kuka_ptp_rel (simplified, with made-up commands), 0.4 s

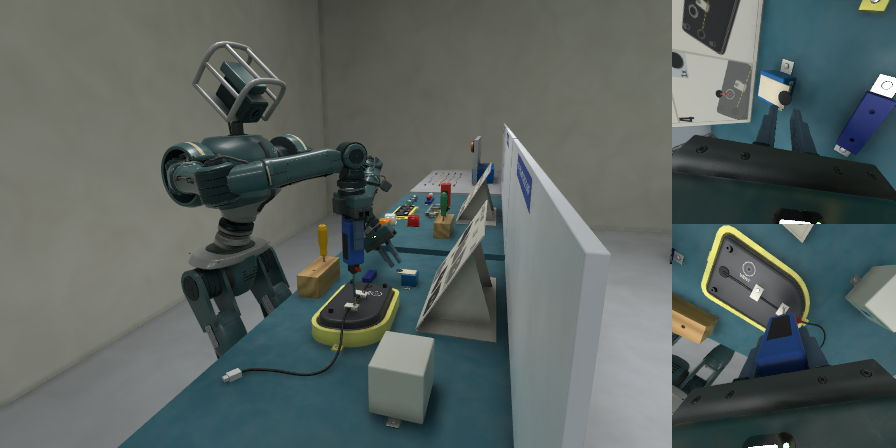R joints 92 28 -83 81 -90 98 -7, 527 -131 237, 0 -1 -100, 87 -50 1, 42. L joints 77 51 -106 119 -147 72 7, 471 219 67, 56 12 -82, -80 -18 -57, 19. Torso joints 416. Base. Camera 1015 -925 524, -54 80 -25, 83 55 -4

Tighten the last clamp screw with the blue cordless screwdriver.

R: PTP_REL {A1 1.23, A2 0.10, A3 0.85, A4 -0.14, A5 0.97, A6 1.13, A7 -2.13}
R: GRIP(31.8)
L: PTP_REL {A1 -0.02, A2 0.04, A3 -0.02, A4 0.10, A5 -0.08, A6 0.05, A7 0.07}
